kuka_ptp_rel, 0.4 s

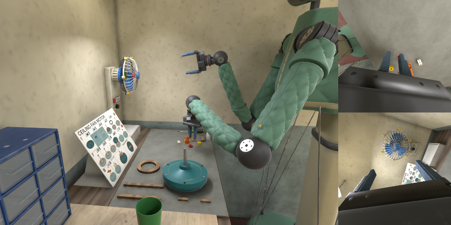R joints 19 -6 -27 134 -21 -76 78, 701 1 1346, 98 11 -17, -10 -42 -90, 110. L joints 29 36 -51 114 46 -102 -52, 618 145 930, 0 -1 -100, 95 -30 0, 22. Torso joints 900. Base. Camera 401 1270 1403, 30 -92 -27, -95 -31 0

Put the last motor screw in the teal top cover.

R: PTP_REL {A1 0.00, A2 -0.05, A3 -0.10, A4 -0.06, A5 -0.12, A6 0.01, A7 0.01}
L: PTP_REL {A1 0.29, A2 -8.35, A3 -2.36, A4 -2.06, A5 -4.47, A6 -3.31, A7 19.43}
